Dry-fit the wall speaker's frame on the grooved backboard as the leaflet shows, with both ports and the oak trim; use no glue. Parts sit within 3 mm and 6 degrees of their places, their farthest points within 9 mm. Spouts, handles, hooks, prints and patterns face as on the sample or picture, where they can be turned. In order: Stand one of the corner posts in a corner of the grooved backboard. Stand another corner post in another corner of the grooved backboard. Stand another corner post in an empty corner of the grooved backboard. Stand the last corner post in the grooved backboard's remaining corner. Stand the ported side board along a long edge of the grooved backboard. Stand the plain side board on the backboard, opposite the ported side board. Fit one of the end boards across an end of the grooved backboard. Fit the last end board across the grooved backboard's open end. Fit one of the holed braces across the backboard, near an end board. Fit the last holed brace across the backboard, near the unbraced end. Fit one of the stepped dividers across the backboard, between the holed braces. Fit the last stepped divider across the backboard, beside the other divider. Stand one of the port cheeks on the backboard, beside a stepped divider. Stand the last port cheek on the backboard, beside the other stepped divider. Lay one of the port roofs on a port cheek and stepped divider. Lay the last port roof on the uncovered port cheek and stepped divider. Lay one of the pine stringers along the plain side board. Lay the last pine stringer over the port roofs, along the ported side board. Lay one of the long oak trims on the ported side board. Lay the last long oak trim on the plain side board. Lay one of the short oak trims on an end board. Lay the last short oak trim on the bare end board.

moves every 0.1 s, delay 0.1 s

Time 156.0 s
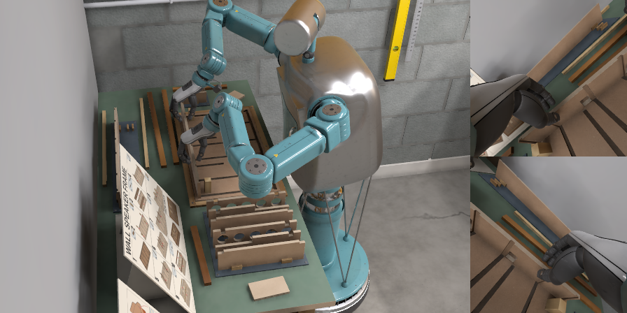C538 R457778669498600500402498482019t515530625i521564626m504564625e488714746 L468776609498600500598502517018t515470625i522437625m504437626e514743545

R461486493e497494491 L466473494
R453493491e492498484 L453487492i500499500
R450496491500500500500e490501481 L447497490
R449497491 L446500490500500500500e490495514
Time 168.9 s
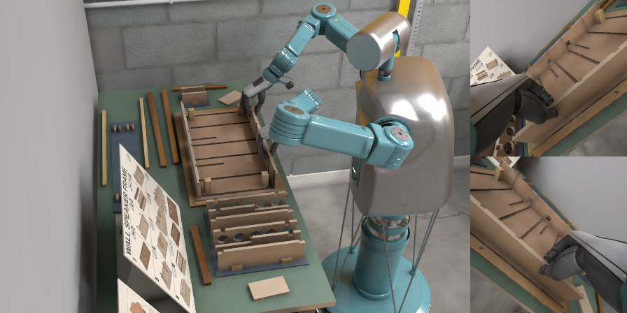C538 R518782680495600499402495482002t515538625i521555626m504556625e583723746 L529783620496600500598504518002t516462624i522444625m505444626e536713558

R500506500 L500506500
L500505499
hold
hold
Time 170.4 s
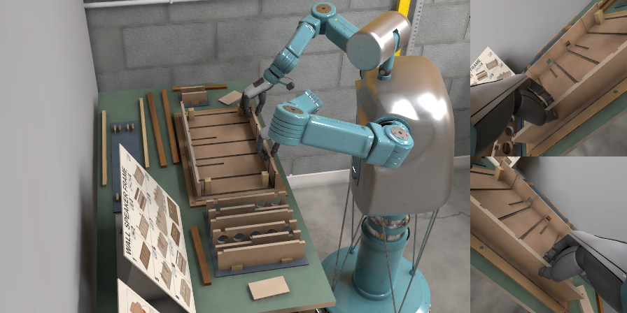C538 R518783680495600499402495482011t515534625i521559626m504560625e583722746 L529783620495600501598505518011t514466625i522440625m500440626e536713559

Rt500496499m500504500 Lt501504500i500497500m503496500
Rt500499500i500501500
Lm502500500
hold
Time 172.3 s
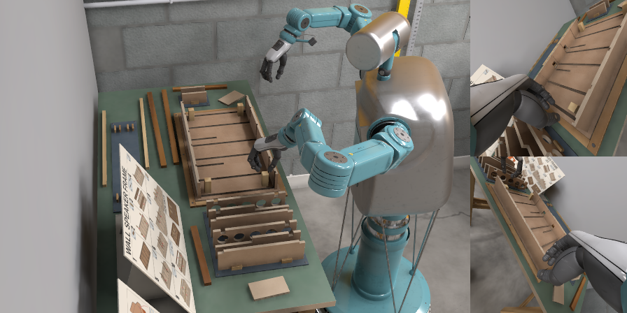C538 R541759709498600499421498439020t515529624i521564626m504565625e621729758 L524774586496600502594504467019t515470625i521436626m504435625e563718505

R516490522501490498500 L491499453499520500500
R508494512501495499500 L492499452499520500500
R503498504501498499500 L492498452499520500500
L492498453499520500500
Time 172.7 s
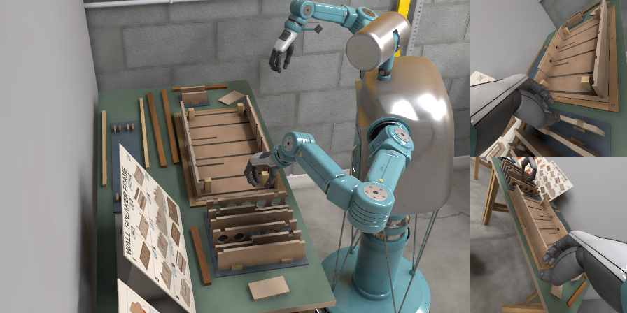C538 R546756715499600500427499431020t515529624i521564626m504565625e624731759 L521773566497600502582504442019t515470625i521436626m504435625e584729492

L492498453499521499500
L492498453498521499500
L492498454498521500500
L493499454499521500500
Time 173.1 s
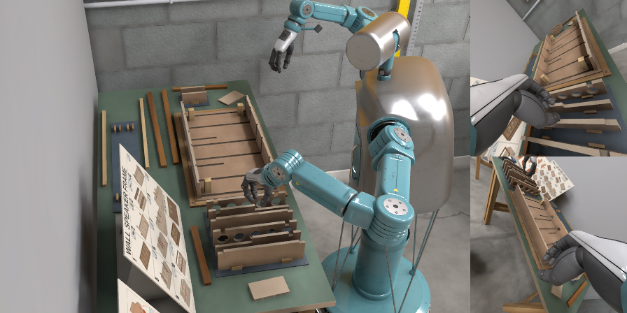C538 R545756715500600500427500431020t515529624i521564626m504565625e624731759 L517772547499600502562502421019t515470625i521436626m504435625e592733490

L493499454499520500500
L492499454499520500500
L492498454498521500500
L492498455498520499500
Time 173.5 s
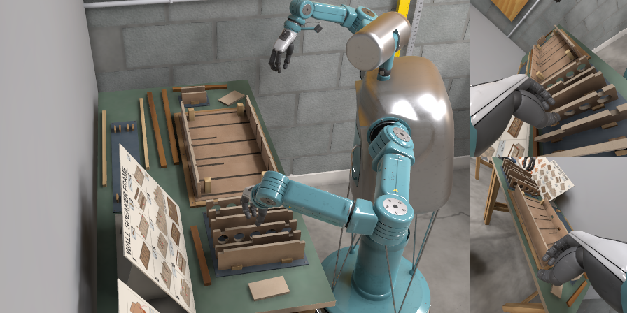C538 R545756715500600500427500431020t515529624i521564626m504565625e624731759 L515772530499600502540502409019t515470625i521436626m504435625e591733490

L493500458498518499500e479488507
Re501497500 L495508471499513500500e484491506
L497514484499508500500
L498512494
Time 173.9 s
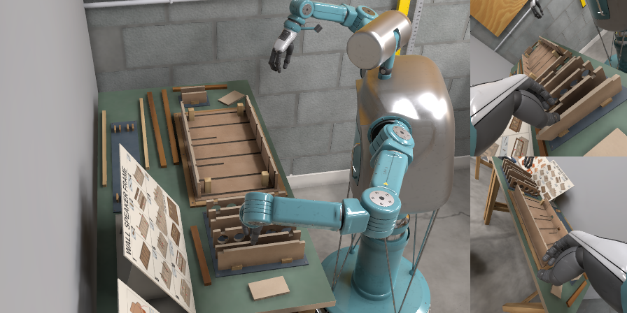C538 R545756715500600500427500431020t515529624i521564626m504565625e624730758 L512774515500600501518501402019t515470625i521436626m504435625e583729492

hold
hold
hold
L500500500
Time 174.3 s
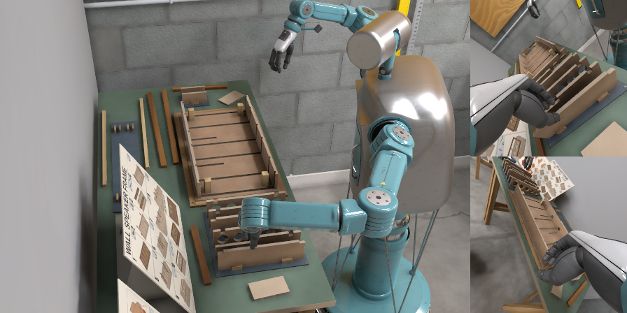C538 R545756715500600500427500431020t515529624i521564626m504565625e624730758 L512775515500600500517500402019t515470625i521436626m504435625e582729493

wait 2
L500507500
L500515500
L500519500
L500518500
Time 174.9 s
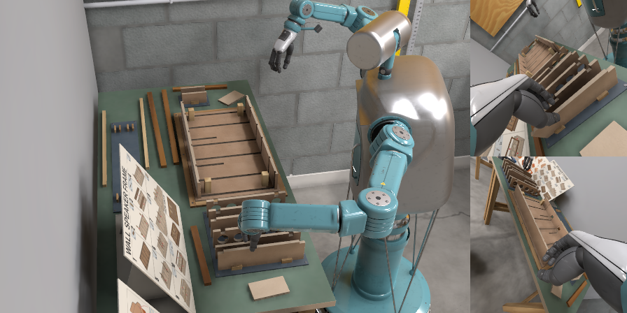C538 R545756715500600500427500431020t515529624i521564626m504565625e624730758 L512779515500600500517500402019t515470625i521436626m504435625e582730492

L500511500
hold
hold
Lt500496500i500503500m500503500
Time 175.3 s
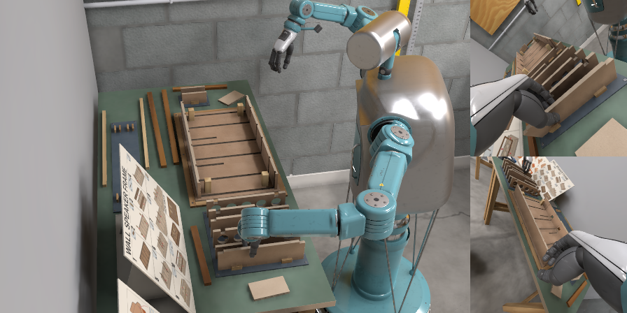C538 R545756715500600500427500431020t515529624i521564626m504565625e624730758 L512783515500600500517500402019t515470625i521436626m504435625e582731493

Lt500494500i500505500m500505500
Lt500494500i500506500m500506500
Lt500494500i500506500m500506500
Lt500494500i500506500m500506500
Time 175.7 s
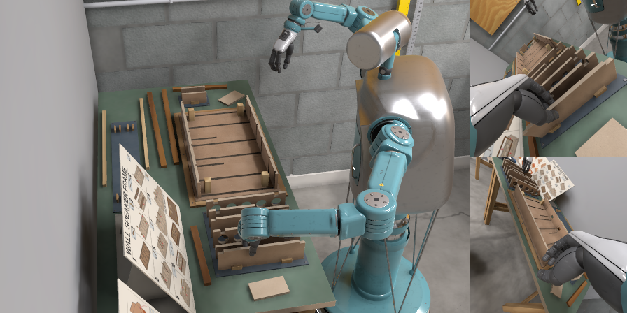C538 R545756715500600500427500431020t515529624i521564626m504565625e624730758 L512783515500600500517500402007t515464625i521442626m504442626e582731492

Lt500499500i500501500m500503500
Lt501486494i499509496m501504497
Lt503472487i498517492m501508495
Lt505464481i498523489m501511494
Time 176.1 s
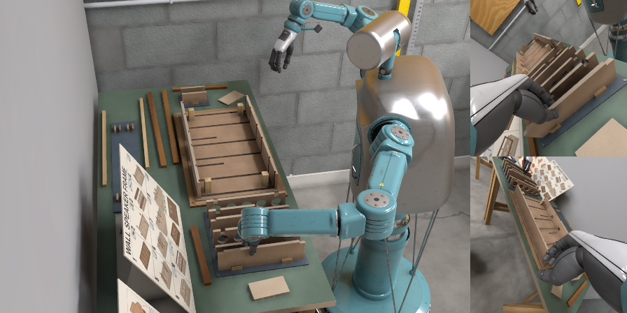C538 R545756715500600500427500431020t515529624i521564626m504565625e624730758 L512783514500600500517500402003t515462624i521444625m504443625e582731492

L500500500
Li499523489m501512494
hold
Lm500512494
hold
L500496500
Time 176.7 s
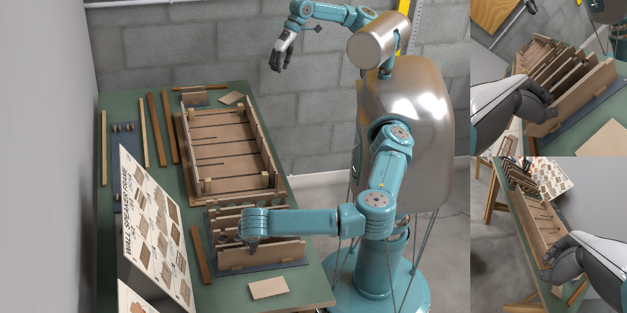C538 R545756715500600500427500431020t515529624i521564626m504565625e624730758 L512783515500600500517500402003t516461624i522444625m505443625e582731493

L500488500
L501477500
L502465501
L505458504
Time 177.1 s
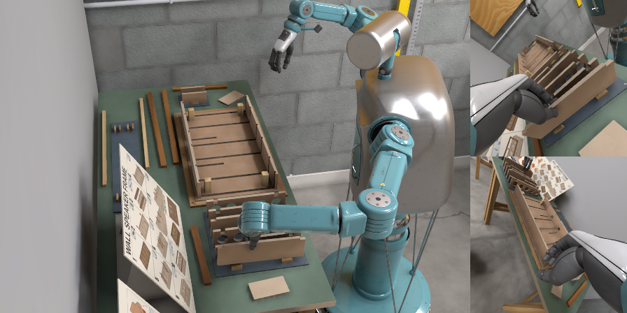C538 R545756715500600500427500431020t515529624i521564626m504565625e624730758 L512774515500600500517500402002t516461624i522444626m504443625e583730492

L509454509
L514455512500500500500
L517459515
L517468515
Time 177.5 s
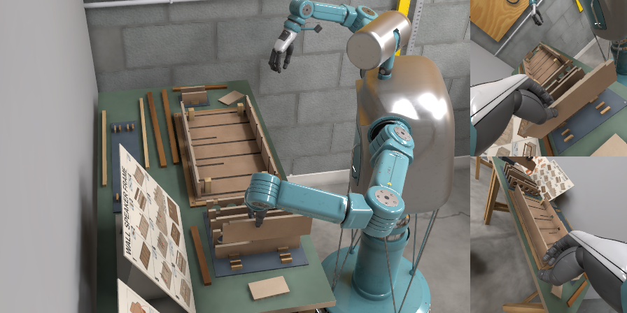C538 R545756715500600500427500431020t515529624i521564626m504565625e624730758 L517756519499600500518500402002t516461624i522444626m504443625e585728492

L514478512
L509488508
L504494504
hold
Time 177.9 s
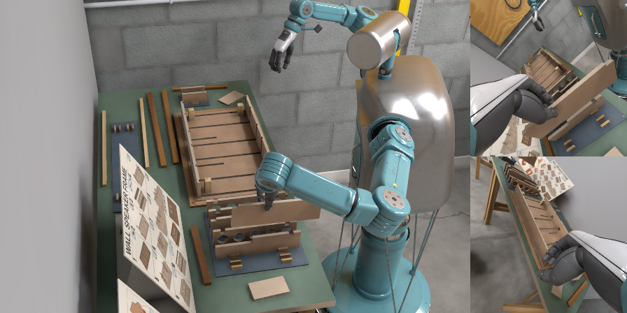C538 R545756715500600500427500431020t515529624i521564626m504565625e624730758 L521750523500600500518500402002t516461624i522444626m504443625e587728491

hold
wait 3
B501500499
B506500490
B516500474
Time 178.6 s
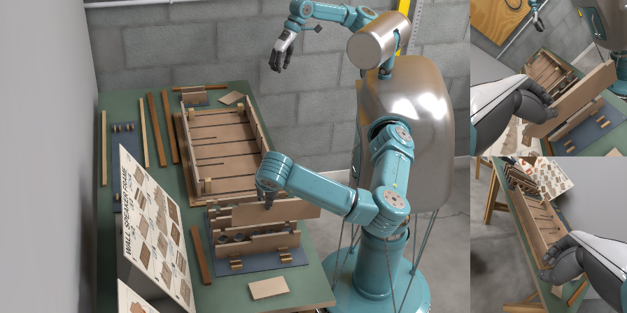C538 R545756716500600500427500432020t515529624i521564626m504565625e625730759 L521750523500600500517500401002t516461624i522444626m504443625e585728492

B527501457
B535501445
B539501438
Lt504467483i498523488 B538500437
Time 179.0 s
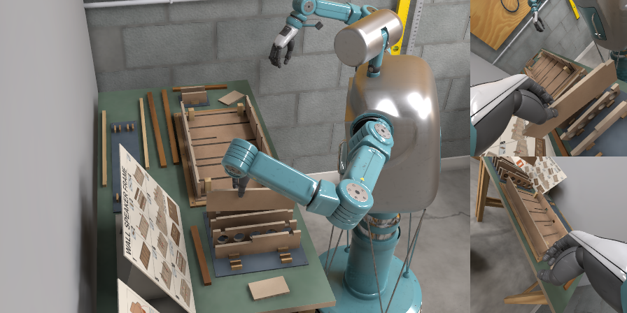C538 R547756729500600500418500442020t515529624i521564626m504565625e632730761 L496750542500600500503500400002t516461624i522444626m504443625e552728504

B534500443
B527501455
B517501472
L501500498 B507500489
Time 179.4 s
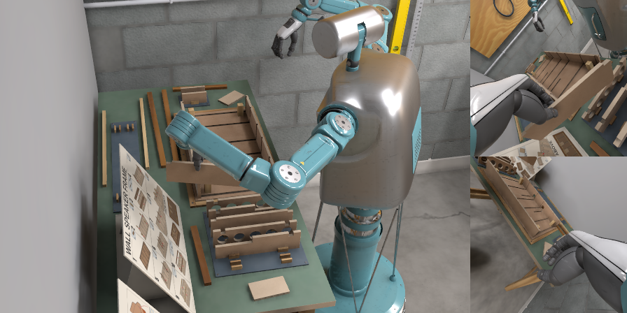C538 R551756744500600500410500456020t515529624i521564626m504565625e640730762 L472750568500600500488500401002t515461624i520444625m504444625e524728519

hold
hold
hold
hold
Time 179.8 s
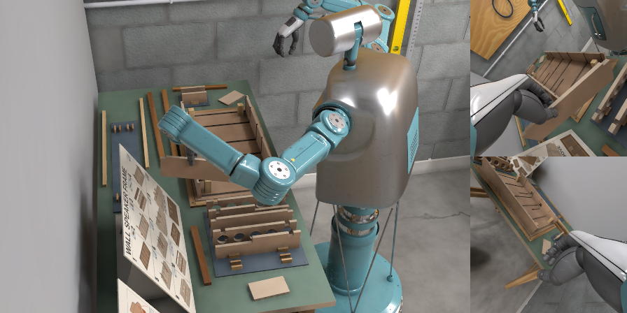C538 R552756745500600500410500457020t515529624i521564626m504565625e640730762 L471750568500600500487500401002t515461624i520444625m504444625e524728519

hold
hold
L500500509501499500500
L501500519
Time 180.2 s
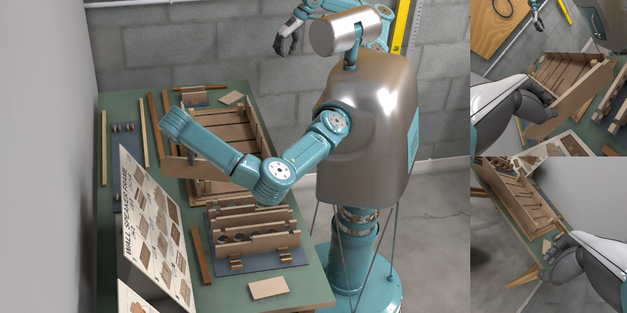C538 R552756745500600500410500457020t515529624i521564626m504565625e640730762 L471750569500600500487500401002t515461624i520444625m504444625e524728519

L502500533502498500500
L502501544503497500500
L502501550504497500500
L503501552505497500500
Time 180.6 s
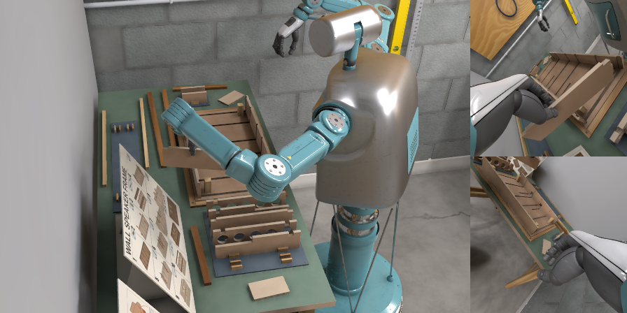C538 R552756745500600500410500457020t515529624i521564626m504565625e640730762 L472750586500600504491504401002t515461624i520444625m504444625e520726522

L503501553505496500500
L503501553504496500500e485491516
L502501553504496500500e484489517
R499500500 L502501553505496500500e483490519
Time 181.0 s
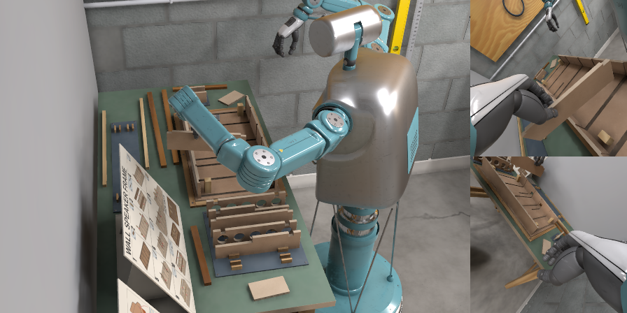C538 R552756745500600500410500457020t515529624i521564626m504565625e640730762 L473751609499600509496509401002t515461624i520444625m504444625e514723528

R496499496501497500500 L503501553505496500500t503467483i500524488e482491522
R491498491501493499500 L503502553505497500500e481491525
R484497485502488499500 L502501553505497500500
R478496480503485499500 L502501553504496500500
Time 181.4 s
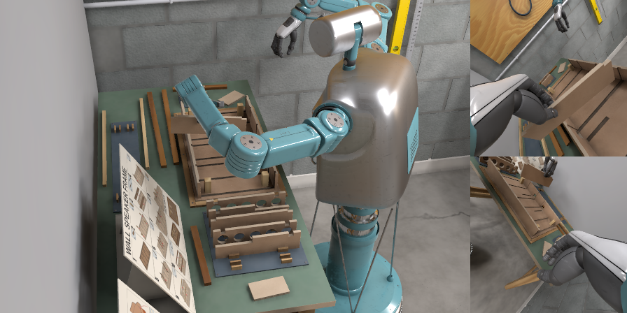C538 R548755742501600502414502449020t515529624i521564626m504565625e635727764 L474752631499599516501516401002t515461624i520444625m504444625e506719538

R475495478504482499500 L502501553504496500500
R474495477504481498500 L503501553505496500500e484490534
R474495476504481498500 L503502553505496500500e486489535
R474495476504481499500 L503501553505496500500e487490537
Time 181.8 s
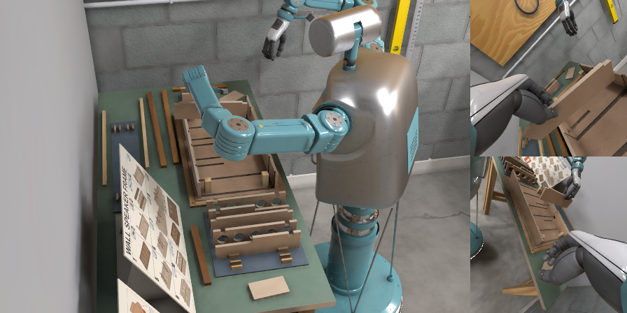C538 R538753732502600508431507428020t515529624i521564626m504565625e619719765 L475752653499598521506521402002t515461624i520444625m504444625e499715552

R475495476504482499500 L502502553504496500500e488492540
R474494476504482499500 L502502553504496500500e490493542
R474494476504481499500 L502502553505496501500e493492543
R475495476504481498500 L502501553505496501500e495493544
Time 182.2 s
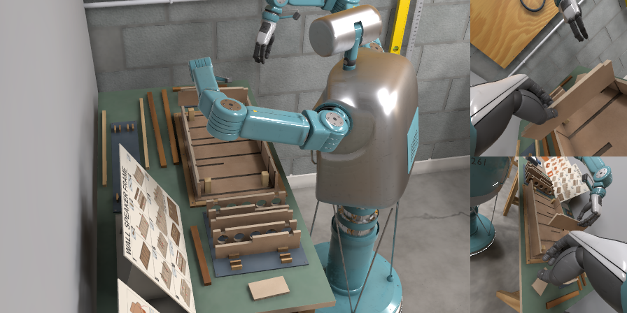C538 R527751723501599515453513413020t515529624i521564626m504565625e601713761 L476754675498596526511526404002t515461624i520444625m504444625e495712569

R475495477504481499500 L502501551504496500500e497494545
R475495477504482499500 L502503547504497500500e500496542
R474495476504482498500 L501510532503498501500e501500528
R474495476504481498500 L500514516
